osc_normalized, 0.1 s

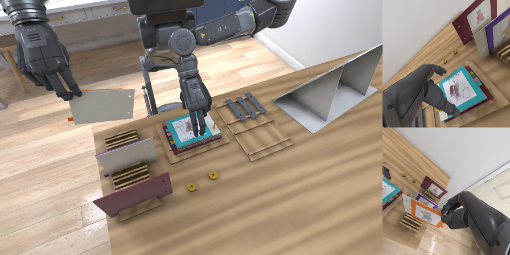R 463 -316 253, 0 0 -100, 99 10 0, 0, tips 14 41 124, 23 55 125, 4 54 125, -10 43 56, -22 42 50. L 474 -43 71, -1 1 -100, -100 -9 1, 96, tips 15 12 123, 23 -105 124, 6 -106 126, -10 -40 66, -21 -39 60. Base. Camera 870 -165 556, -59 18 -79, 30 96 0

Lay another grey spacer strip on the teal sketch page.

[-0.001, 0.010, 0.000, 0.017, 0.052, -0.032, 0.99, 0.000, 0.000, 0.000, 0.000, 0.000, 0.000, 0.000, 0.000, 0.000, 0.000, 0.000, 0.000, 0.000, 0.000, 0.000, -0.008, 0.025, 0.003, -0.005, -0.004, -0.053, -0.68, 0.000, -0.026, 0.001, 0.000, 0.025, 0.002, 0.000, 0.027, 0.002, 0.000, 0.000, 0.000, 0.000, 0.000, 0.000, 0.000, 0.000, 0.000]
